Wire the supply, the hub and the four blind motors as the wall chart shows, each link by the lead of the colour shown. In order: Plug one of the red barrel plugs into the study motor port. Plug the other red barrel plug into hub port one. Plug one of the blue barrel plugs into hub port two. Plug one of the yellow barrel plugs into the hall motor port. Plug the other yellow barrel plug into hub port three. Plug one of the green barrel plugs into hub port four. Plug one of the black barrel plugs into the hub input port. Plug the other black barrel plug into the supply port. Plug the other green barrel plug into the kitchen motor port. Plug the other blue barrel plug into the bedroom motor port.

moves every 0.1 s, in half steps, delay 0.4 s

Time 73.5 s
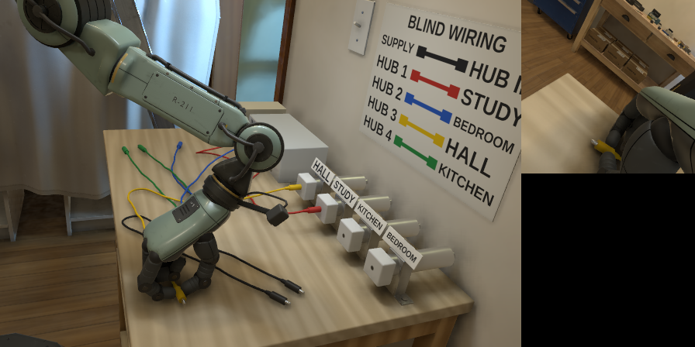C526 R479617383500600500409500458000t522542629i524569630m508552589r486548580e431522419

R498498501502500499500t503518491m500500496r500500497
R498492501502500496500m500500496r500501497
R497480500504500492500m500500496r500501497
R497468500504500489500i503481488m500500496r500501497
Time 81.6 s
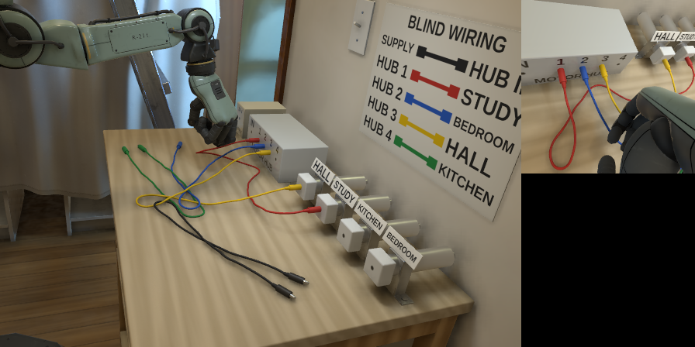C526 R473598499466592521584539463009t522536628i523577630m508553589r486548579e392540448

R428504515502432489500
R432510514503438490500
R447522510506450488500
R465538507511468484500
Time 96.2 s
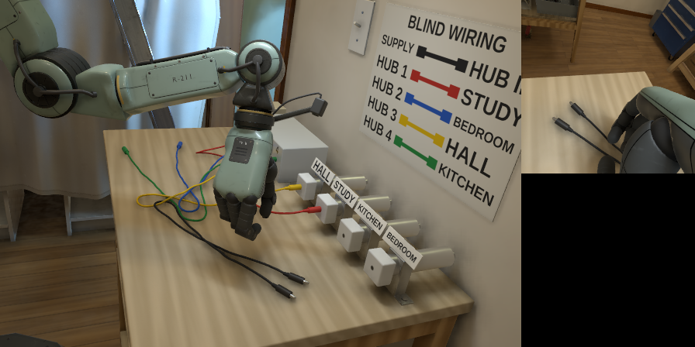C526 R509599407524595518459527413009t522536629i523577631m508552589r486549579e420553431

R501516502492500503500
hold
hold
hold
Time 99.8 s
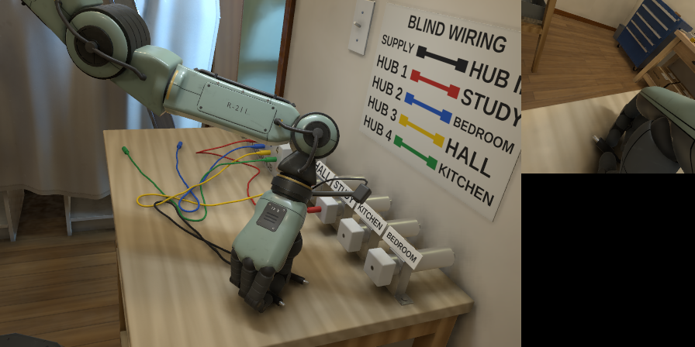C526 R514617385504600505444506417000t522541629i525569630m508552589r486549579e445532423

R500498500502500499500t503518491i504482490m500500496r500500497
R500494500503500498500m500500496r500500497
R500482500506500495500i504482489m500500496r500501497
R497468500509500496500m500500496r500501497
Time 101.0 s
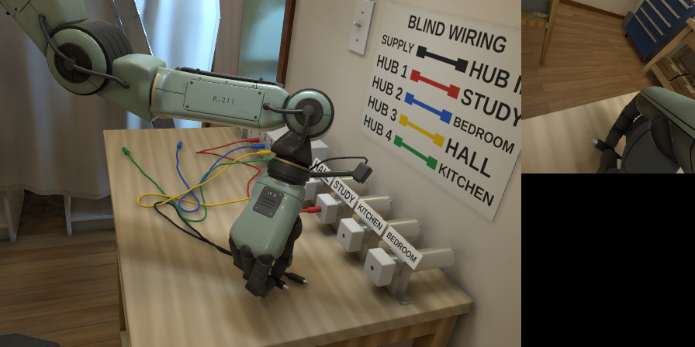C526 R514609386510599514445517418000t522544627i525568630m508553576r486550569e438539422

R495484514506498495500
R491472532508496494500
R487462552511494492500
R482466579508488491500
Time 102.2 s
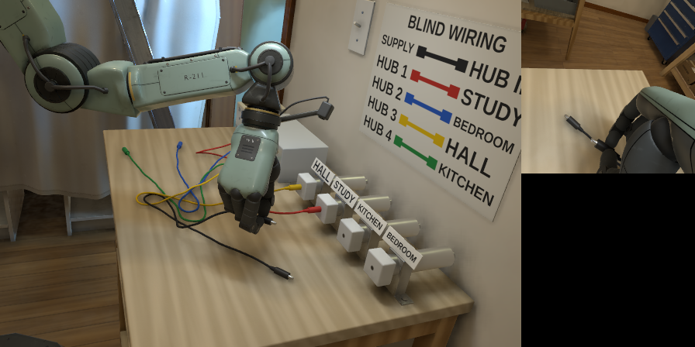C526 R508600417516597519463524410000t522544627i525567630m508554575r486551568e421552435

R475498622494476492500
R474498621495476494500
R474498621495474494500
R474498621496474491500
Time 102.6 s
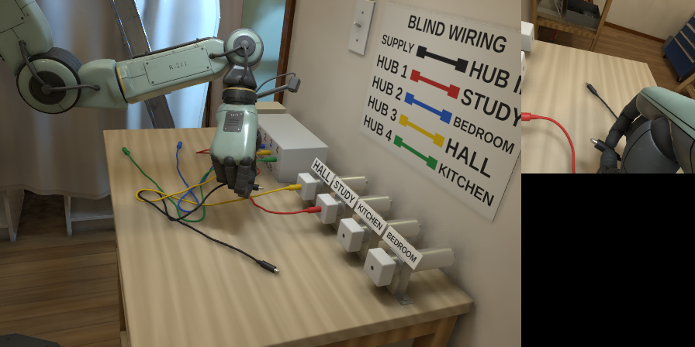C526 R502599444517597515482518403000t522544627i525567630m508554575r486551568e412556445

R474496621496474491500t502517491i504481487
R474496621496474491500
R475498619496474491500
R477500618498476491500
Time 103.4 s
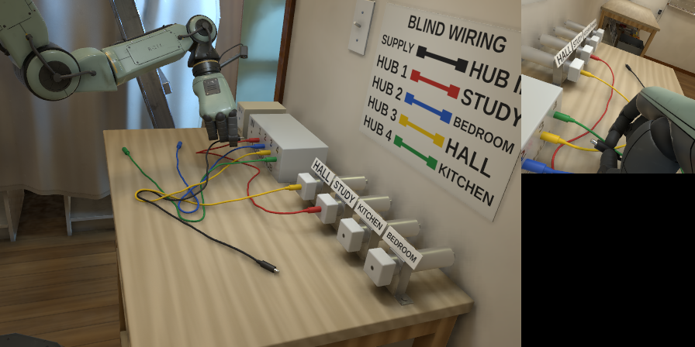C526 R491598497525596513522507403000t522544627i525567630m508554575r486551568e402557463

hold
hold
hold
hold
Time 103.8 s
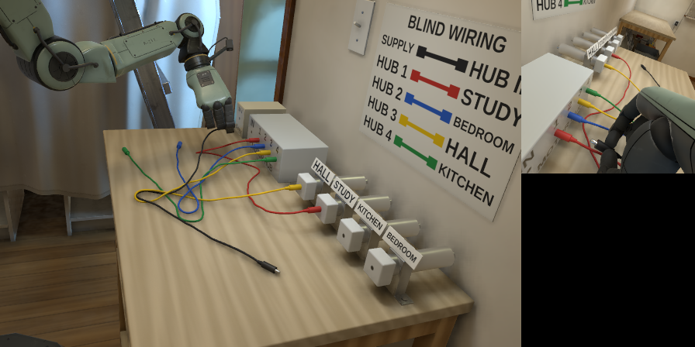C526 R487598515528595514532505406000t522544627i525567630m508554575r486551568e401555470

R500498500e501508502
Re501516502
Re502524503
Re504528505
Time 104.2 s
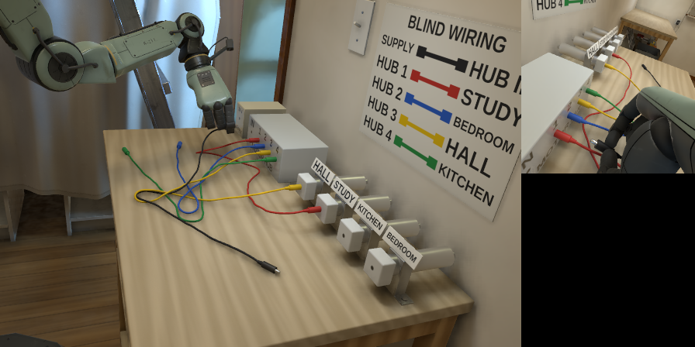C526 R487598514527595515533506406000t522544627i525567630m508554575r486551568e401555469

Re504530505
Re505528506
R500500500e504524505
Re502516503
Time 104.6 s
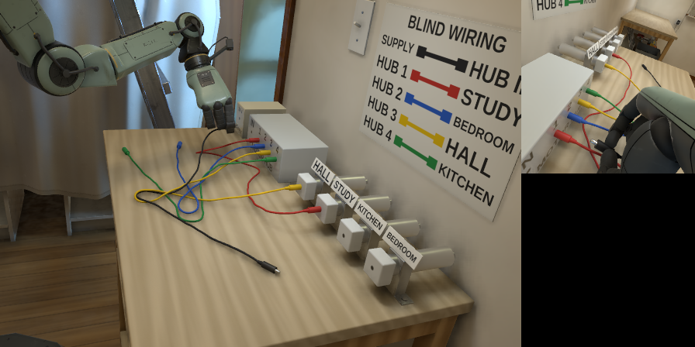C526 R487598514527595515533506406000t522544627i525567630m508554575r486551568e401558470

Rt503517492i504481486
hold
hold
hold
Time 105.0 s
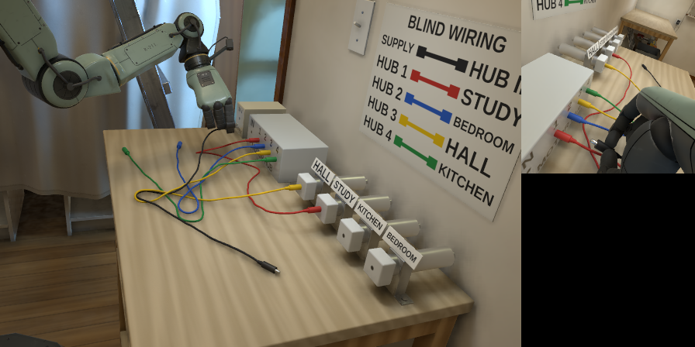C526 R487598514527595515533506406000t522544627i525567630m508554575r486551568e402564471

R493510533499498498500
R487516565
R488514560499498498500
R492508539
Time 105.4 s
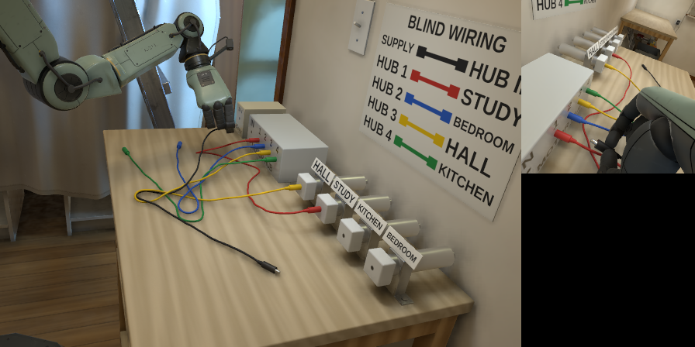C526 R487598514527595515533506406000t522544627i525567630m508554575r486551568e402565471

R495504516
hold
hold
hold
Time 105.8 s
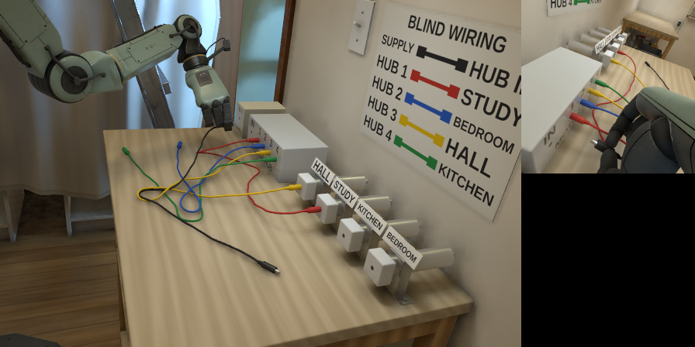C526 R485601524528595515534504406000t522544627i525567630m508554575r486551568e403562477

hold
R510506503497502510500
R519514505493502518500
R526520511493502523500
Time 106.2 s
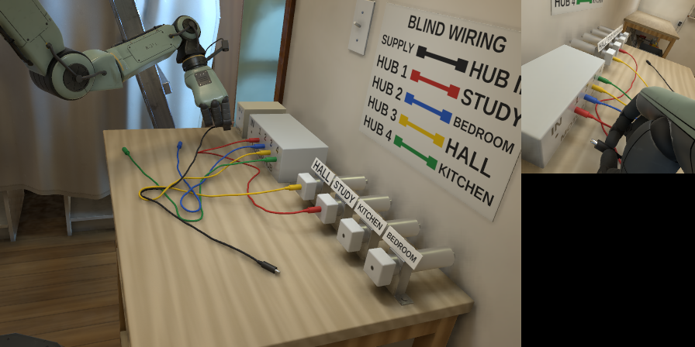C526 R485601526528595515534505406000t522544627i525567630m508554575r486551568e403562478

R530522513492504526500
R528514511493504520500
R520506507496500511500
R512502503501500504500
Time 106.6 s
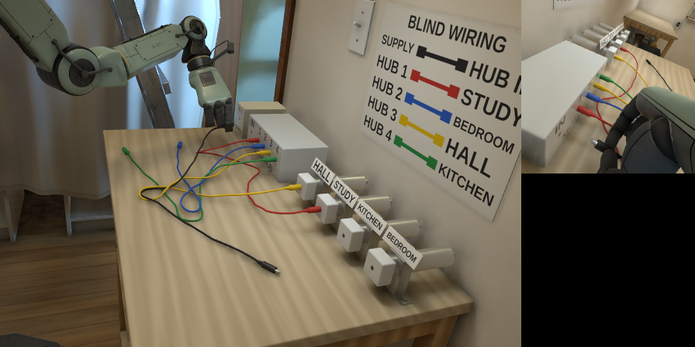C526 R486603527522597513533505406000t522544627i525567630m508554575r486551568e407558481

Rt503516493i504481485
hold
R500500500
hold
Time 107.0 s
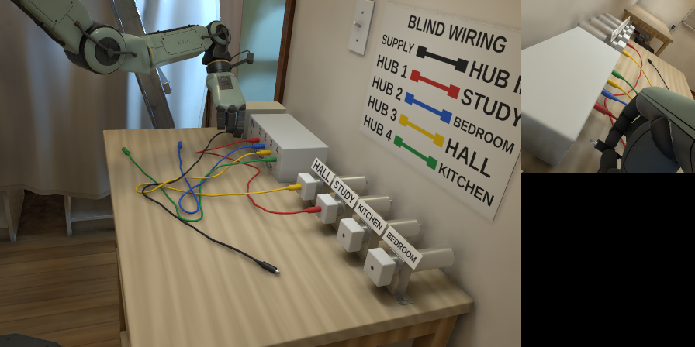C526 R492607529508599507531504405000t522544627i525567630m508554575r486551568e417548488

hold
hold
hold
hold
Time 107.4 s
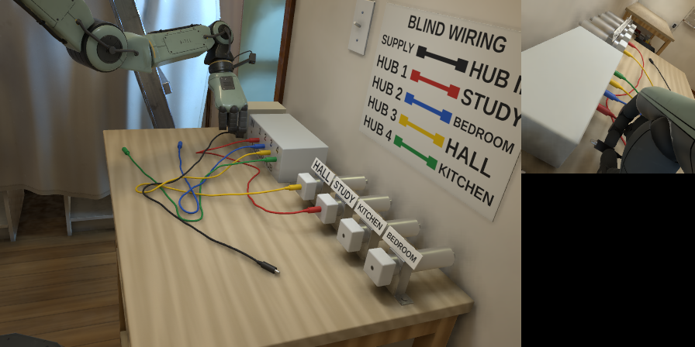C526 R492607529507599508530505405000t522544628i526567630m508554575r486551568e418548488

hold
R507498502498500501500
R515498506497502502500
R516498508498504504500
R515498506
R512498506
R512498506
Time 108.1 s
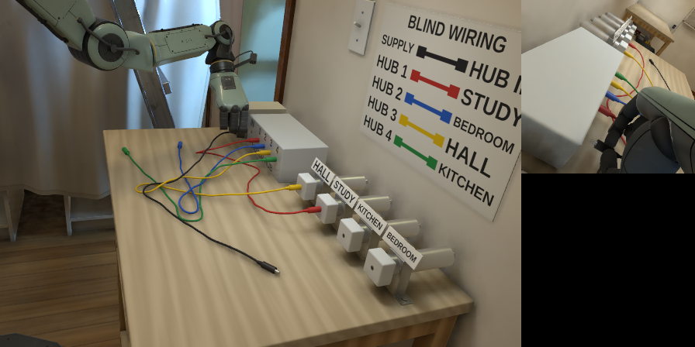C526 R493606529507600507530505405000t522544628i526567630m508554575r486551568e418547489

R514496509
R518496514i504480484
R522498516
R525498516
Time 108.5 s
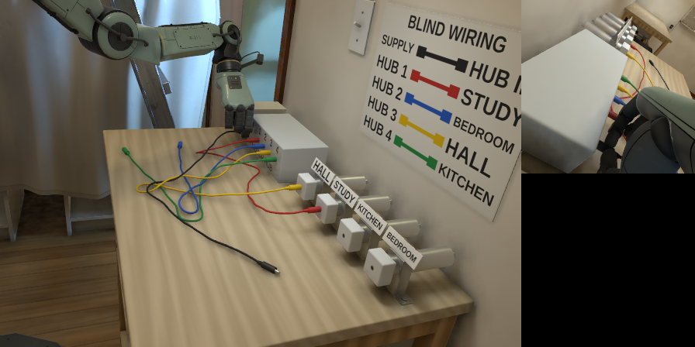C526 R496606531505600506528504404000t522545628i526567630m508554575r486551568e422542492

R521498511t505518489i504482488
R518498507
R512498503
R504498502
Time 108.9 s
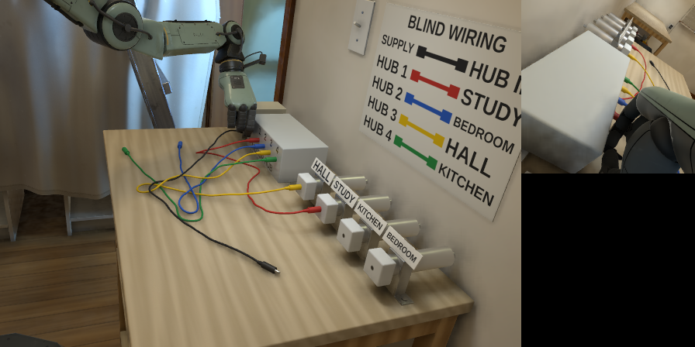C526 R498606532505600506528504404000t520545627i525568630m508554575r486551568e425537494

hold
R501498502
hold
hold
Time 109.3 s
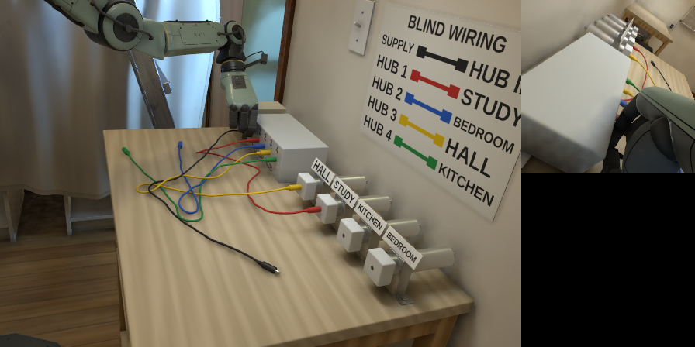C526 R499606532506600507528505404000t519546627i525568630m508554575r486551568e425537494

R509500506
R513500508
R517498509
R518498511
R512498509
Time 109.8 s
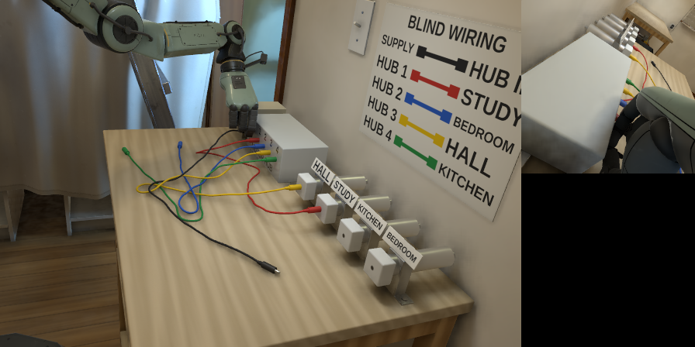C526 R499606532505600507528505404000t519545627i525568630m508554575r486551568e425538493

R506498505
R505498504
hold
hold
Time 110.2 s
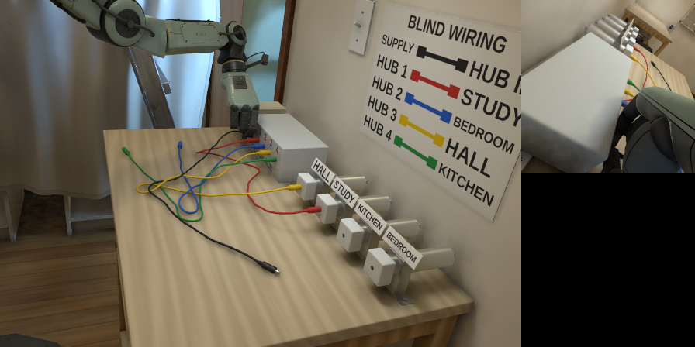C526 R499606532505600506528504404000t518546627i524568630m508554575r486551568e426535495

R505498504t505513493i503486492
R504500502t502505498i501495498
R504500502t499500500i499500500
R502500503t499499500i498501500
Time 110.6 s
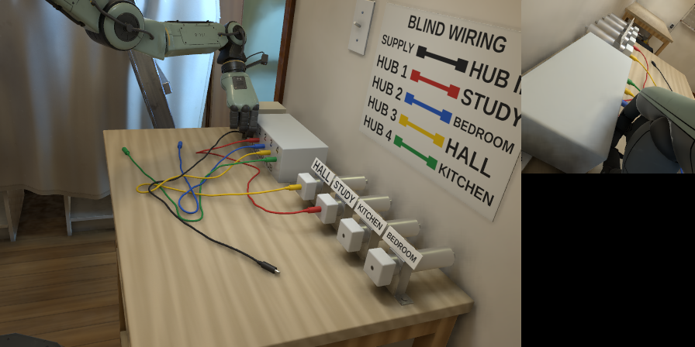C526 R499606532506600506528505404000t519546627i525568630m508554575r486551568e425537494

hold
R500500500t500499500i499500500
R499492498t500497499i499502499
R496486498500500497500t502492500i499507499m500499504r500499503
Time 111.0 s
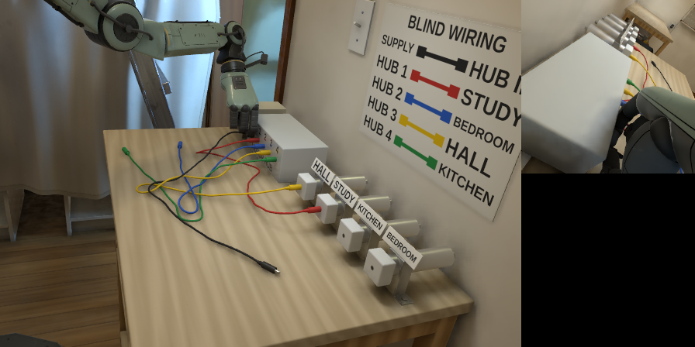C526 R499606532506600507528505404000t519545627i525569631m508554575r486551568e425538494

R486482495502500493500t503493501m500498508r500498507
R476480491503500488500m500498509r500497508
R470480487503502485500t502499501i500501501m500500507r500499507
R465480487505502484500m500501506r500500505
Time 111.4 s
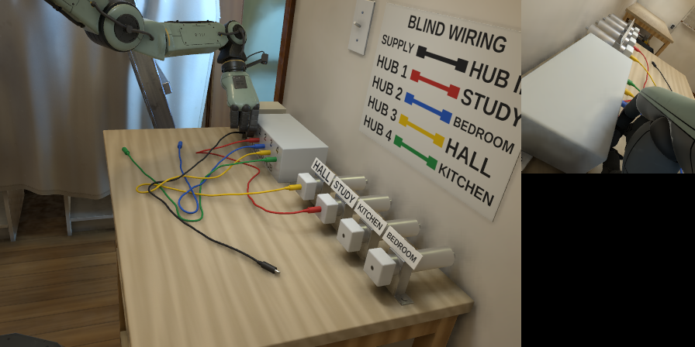C526 R499606532505600507529505404000t518543627i524571630m508554575r486551568e425538494

R461482485505500481500r500500503
R466486485503500485500i500499500
R482494493501500492500m500500501
hold
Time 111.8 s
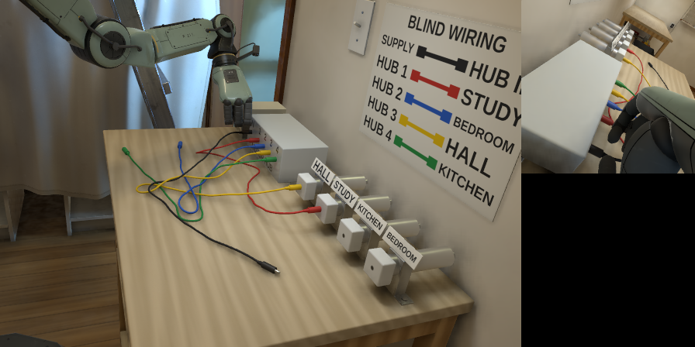C526 R495601530514599509528505404009t521537628i524577630m508552585r486548576e418547489

hold
hold
hold
Re500492500
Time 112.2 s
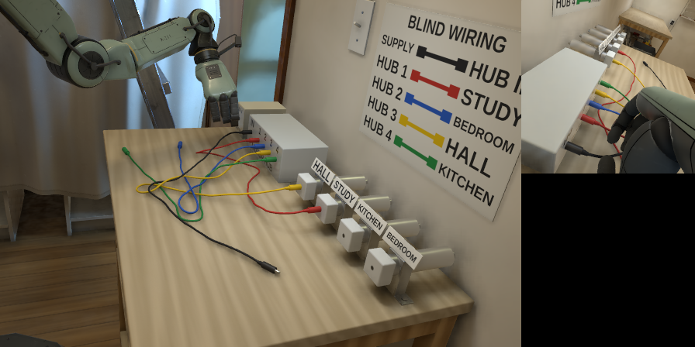C526 R489598528524596512529505404009t522537628i524577631m508553589r486548579e409556483

Re499484498
R500502500e498476497
Re498470497
Re499468498
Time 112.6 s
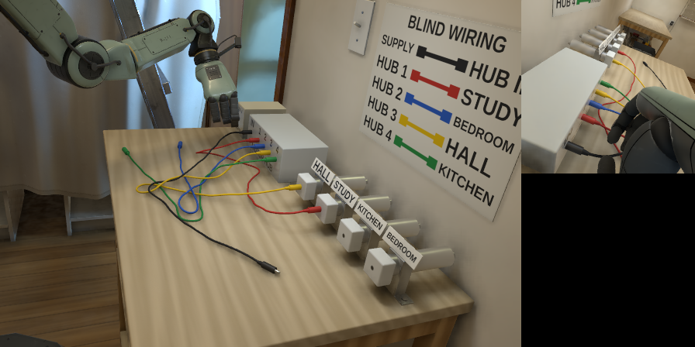C526 R489598528524596512529505404009t522537628i524577631m508553589r486548579e409556483

Re499472498
Re499476498
R500498500
hold
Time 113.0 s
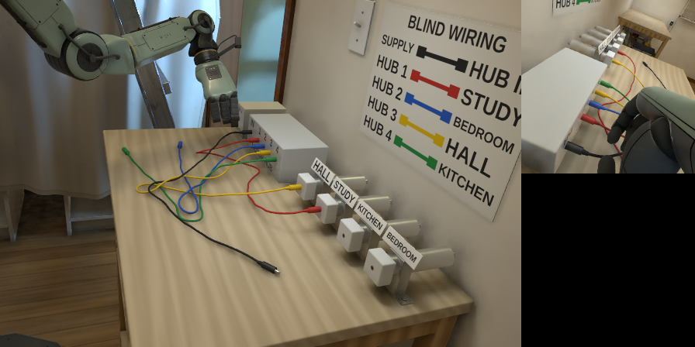C526 R489598528524596512529504404009t522537628i524577631m508553589r486548579e409551483

hold
R497496482507504502500
R494492462515508506500
R491492439522510506500
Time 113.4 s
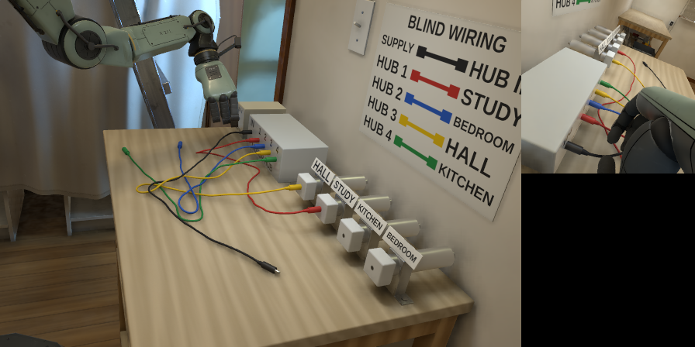C526 R489598528524596512529504404009t522537628i524577631m508553589r486548579e408546482

R489490426528512507500
R486490415529512508500
R487488410532514509500
R486490402533516507500
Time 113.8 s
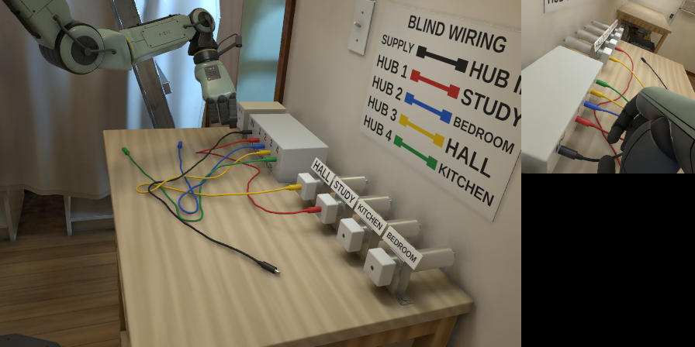C526 R488598524523596516526510404009t522537628i524577631m508553589r486548579e408549478

R492492390526518505500
R499494383520520503500
R505498381511522502500
R510502382501524502500
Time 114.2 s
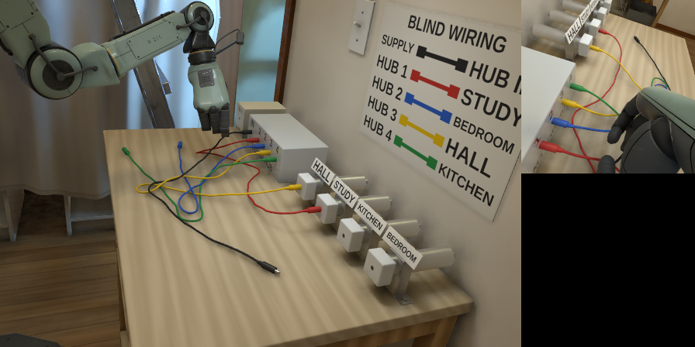C526 R485595507520591536515533407009t522537628i524577631m508553589r486548579e402558461

R514502383498524501500
R516502382498522501500
R515502381497522500500
R515502381497524500500
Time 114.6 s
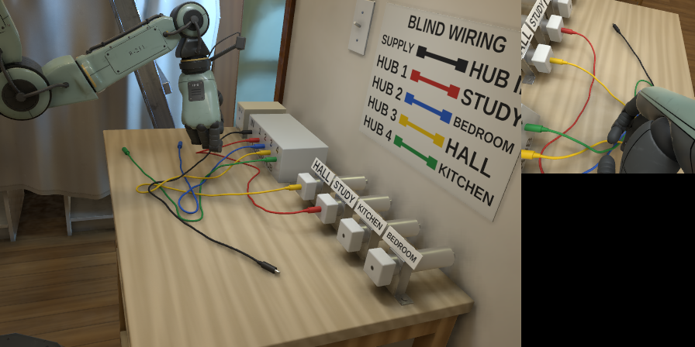C526 R485593482525584548501549413009t522537628i524577631m508553589r486548579e395563447

R520504384495522504500
R527506387492520509500
R538510388486518518500
R547516394482516526500
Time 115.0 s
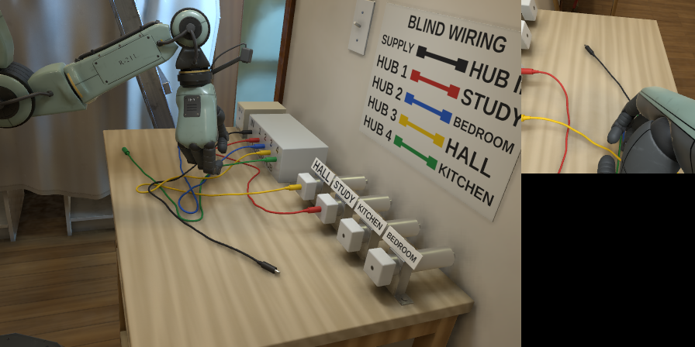C526 R488593456532584543486549414009t522537628i524577631m508553589r486548579e393564440

R550520407483512531500
R545522420485510529500
R534528439481508525500
R524540462479506521500
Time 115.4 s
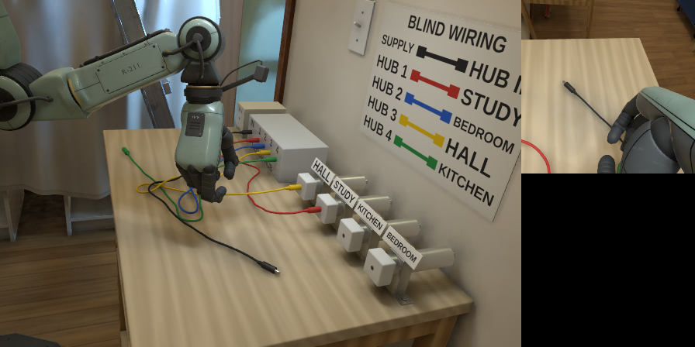C526 R494595430531588534470544415009t522537628i524577631m508553589r486548579e401562436

R514544482479504516500
R506534495484502509500
R503520500490500503500
R501508502
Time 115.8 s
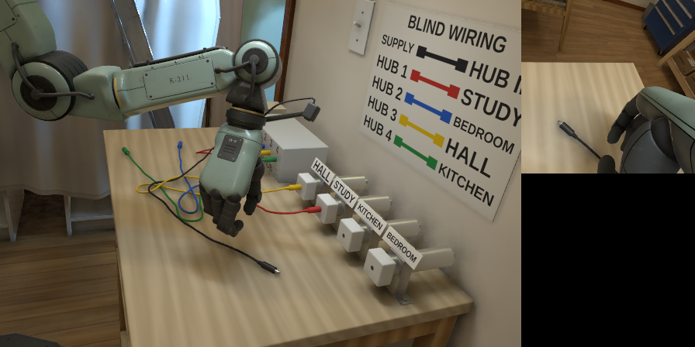C526 R502601411514597522455526414009t522537628i524577631m508553589r486548579e420554432

hold
hold
R516506495497508502500
R529514488495518504500
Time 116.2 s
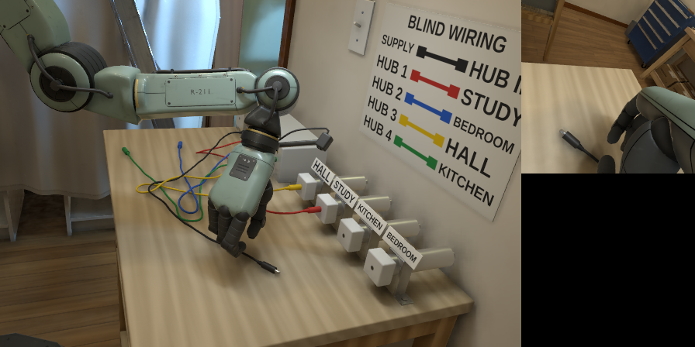C526 R504609408506599512452513413009t522537628i524577631m508553589r486548579e425550433

R533514485495520504500
R532516486495518504500
R528516487495516504500
R515518493494510505500
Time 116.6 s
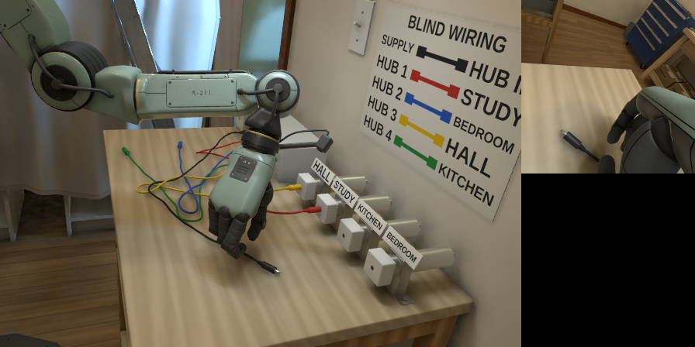C526 R505610408506599510450511414009t522537628i524577631m508553589r486548579e427549433

R506522498494504505500
R503522500492500503500
R501516502494498502500e522472506
Re513482500
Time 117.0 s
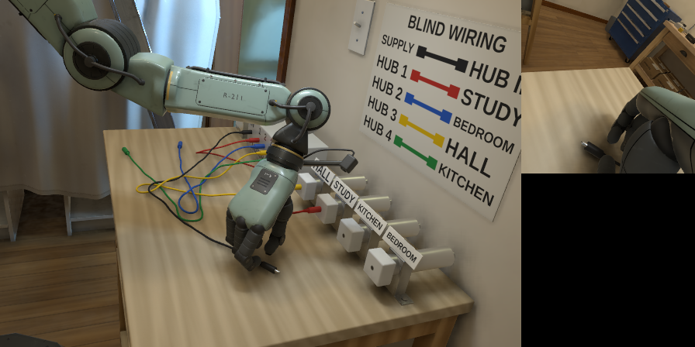C526 R511614404503600505438506422009t522537628i524577631m508553589r486548579e441538432

hold
hold
hold
Rt500504500i500496501
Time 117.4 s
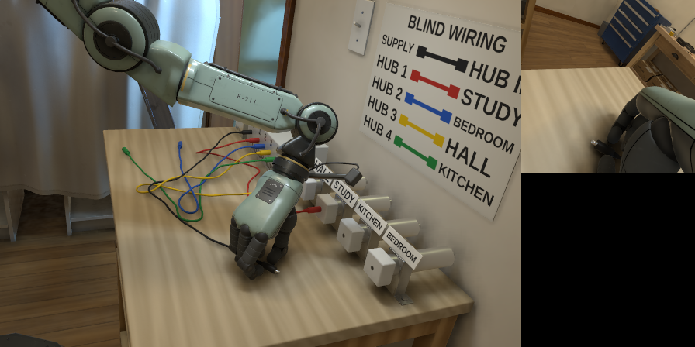C526 R512618404500600500437500423009t522537628i524576630m508553589r486548579e448531433

hold
Ri500496501
Ri500496501
Rt500501500i500496501
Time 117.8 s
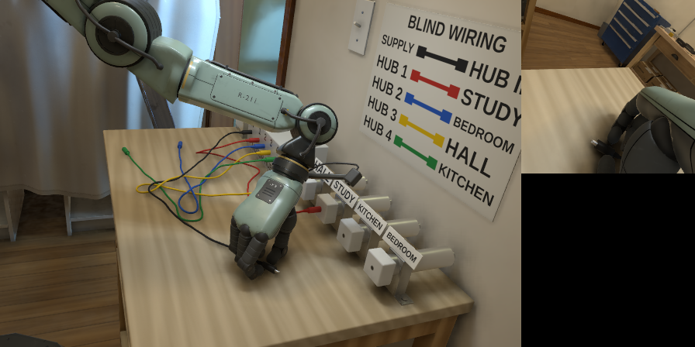C526 R512618404500600500437500422009t522537628i524576630m508553589r486548579e448530433

Rt500502501i500496501
Rt500504501i500496501
Rt500502499i500498499
R498506501501500502500t502510494i502491495m500500497r500500498
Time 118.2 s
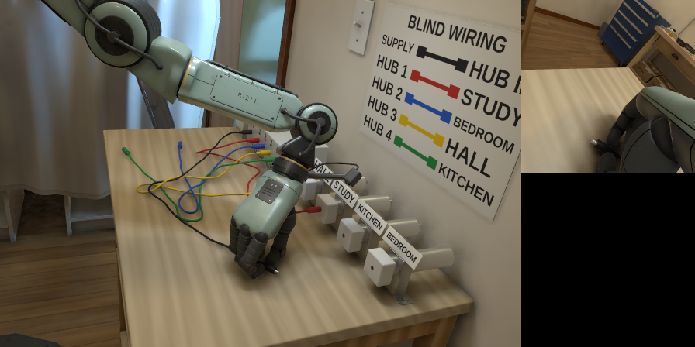C526 R512618404500600500437500422002t522540628i524571630m508553589r486548579e448530433

Rt503517490i504484490m500500496r500500496
Rt503519489i504482489m500500496
Rt503519490i504481489m500500496r500500497
R501500502502500499500m500500496r500500497
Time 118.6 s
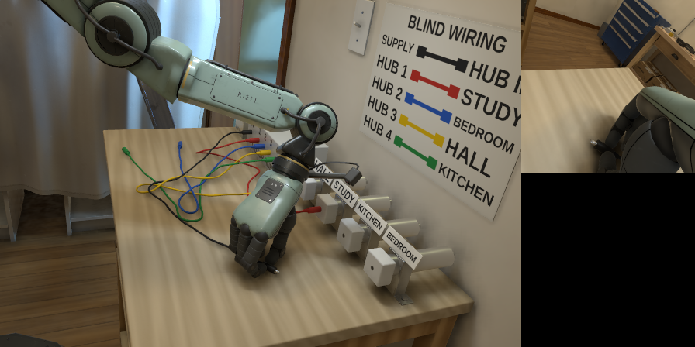C526 R512617404500600500437500422000t522542629i524568631m508553589r486548579e448530433

R501494502503500498500t502518491m500500496r500500497
R500480500506500495500m500500496r500501497
R499468498510500493500m500500496r500501497
R497466500510500493500
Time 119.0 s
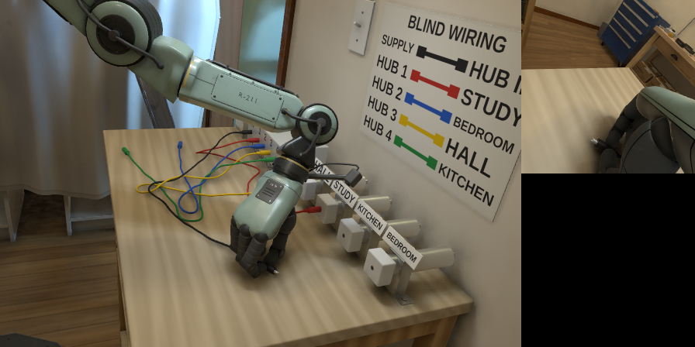C526 R512618404500600500437500423000t523544627i525568629m508553584r486549575e448529433

R497472500510500493500m500501497r500501497
R499484498
hold
Ri504481487r500502499
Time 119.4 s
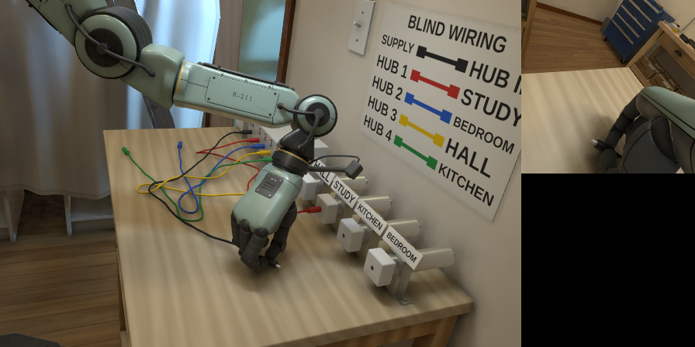C526 R512614404503600504437505423000t522544627i525567630m508553579r486549571e443535432

hold
hold
R499500498 B500500501
R499500496 B500500502
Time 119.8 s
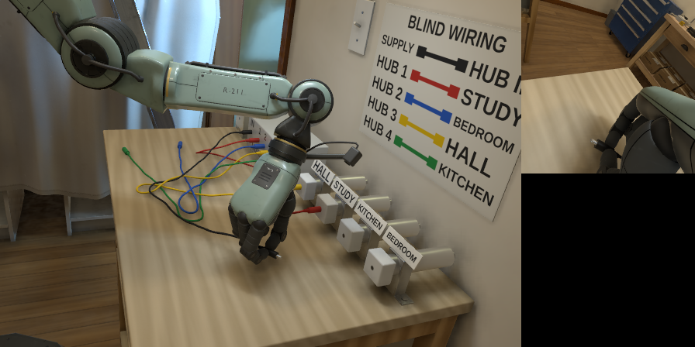C526 R512610404507599508437511423000t522544627i525567630m508554576r486550568e439539431

R499500496500502500500 B500500505
R499500496 B500500507
R498500491 B500500509
R498500487500502500500 B500500511
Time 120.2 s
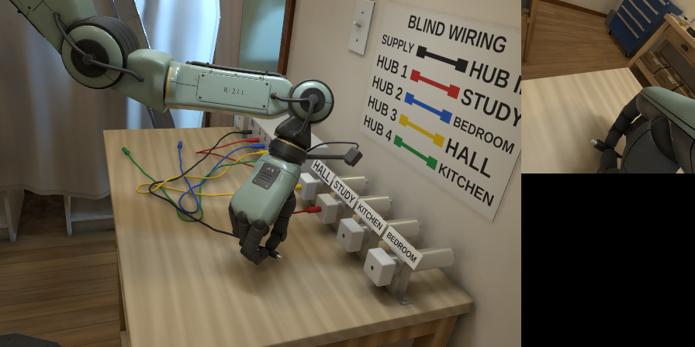C526 R512610404506599508437511423000t522544627i525567630m508554576r486552567e439539431

R497500482500504500500 B500500513
R497498477500504500500 B500500514
R497500472500504500500 B500500516
R494500469500506500500 B500500518
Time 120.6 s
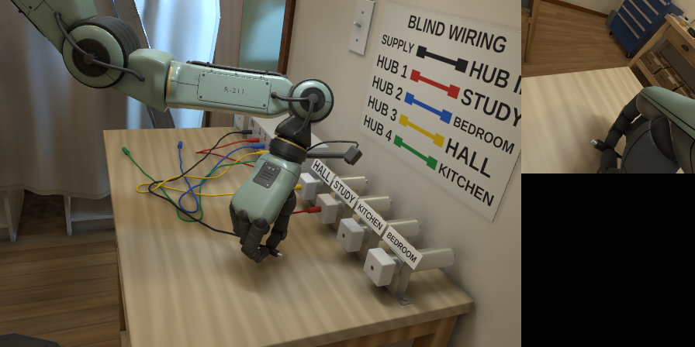C526 R512610405506599508438511422000t522544627i525567630m508554576r486552567e439539432

R495500466500506500500 B500500519
R495500464500506500500 B500500520
R494500459500508500500 B500500521
R494500456499508498500 B500500521
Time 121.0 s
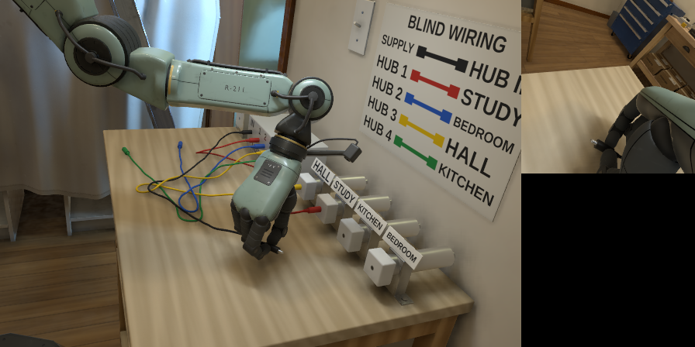C526 R513610407506599509439511422000t522544627i525567630m508554576r486552567e439538433

R493498455497508500500 B500500522
R492498453498508501500 B500500523
R495500454500508500500 B500500524
R494500452500510500500 B500500524
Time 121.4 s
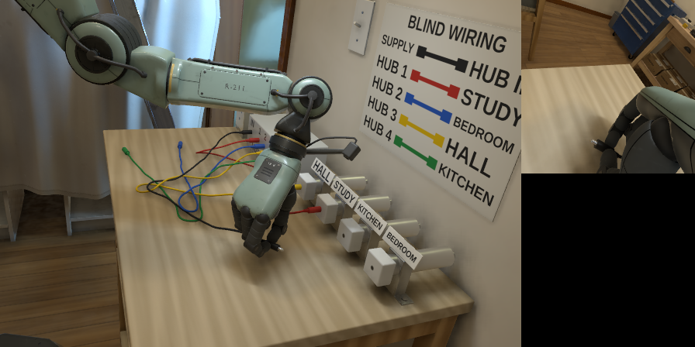C526 R513610409506599509440511421000t522544627i525567630m508554576r486552567e439538434

R492500450500510500500 B500500524
R493498448500510500500 B500500523
R493498448500508500500 B500500523
R494500449499508498500 B500500522
